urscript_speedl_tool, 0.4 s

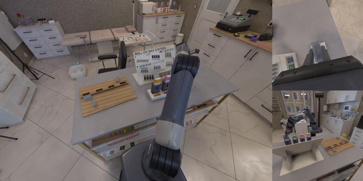R 429 503 683, 55 83 5, 31 -15 -94, 27. Base. Head -18 48. Camera 1575, 0 74 67, 100 0 0

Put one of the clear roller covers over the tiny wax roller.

speedl(in_tool([-0.001, 0.002, 0.006, 0.00, 0.00, 0.00]), a=5)
rq_move(254)
set_base([0.000, 0.000, 0.000])
set_head([0.00, 0.00])
